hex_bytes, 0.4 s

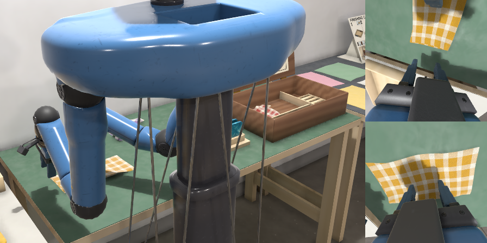R -340 837 1432, 0 100 1, 79 0 62, 60. L -466 786 1316, -16 96 23, 56 28 -78, 45. Base. Camera 1678, 0 42 91, 100 1 0

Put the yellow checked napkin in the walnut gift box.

8237DF9368077E486A54A80080080080080080085B800800800
